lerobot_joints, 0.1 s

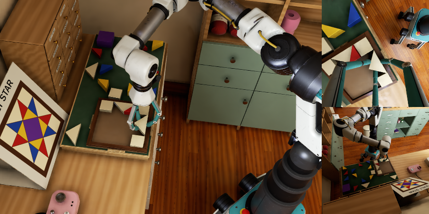R joints 50 97 -59 113 -91 76 124, 359 -452 61, 0 0 -100, 27 96 0, 33, tips 0 -22 199, 21 12 200, -19 11 199. Torso joints 309. Base. Camera 855 156 1165, -43 -44 -79, -77 63 6
{"j1.pos": 49.8, "j2.pos": 96.5, "j3.pos": -59.0, "j4.pos": 113.3, "j5.pos": -91.0, "j6.pos": 76.3, "j7.pos": 123.9, "grip.pos": 19, "thumb_x.pos": 0.0, "thumb_y.pos": -22.4, "thumb_z.pos": 198.5, "index_x.pos": 20.7, "index_y.pos": 12.1, "index_z.pos": 199.5, "middle_x.pos": -19.3, "middle_y.pos": 11.2, "middle_z.pos": 199.2, "t1.pos": 308.6, "forward.pos": 0.0, "left.pos": 0.0, "turn_left.pos": 0.0}

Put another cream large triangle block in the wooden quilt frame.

{"j1.pos": 49.5, "j2.pos": 96.5, "j3.pos": -59.3, "j4.pos": 113.4, "j5.pos": -91.3, "j6.pos": 75.6, "j7.pos": 124.1, "grip.pos": 11, "thumb_x.pos": 0.0, "thumb_y.pos": -16.6, "thumb_z.pos": 197.2, "index_x.pos": 9.9, "index_y.pos": 6.6, "index_z.pos": 196.8, "middle_x.pos": -9.3, "middle_y.pos": 6.8, "middle_z.pos": 196.6, "t1.pos": 308.6, "forward.pos": 0.0, "left.pos": 0.2, "turn_left.pos": 0.0}
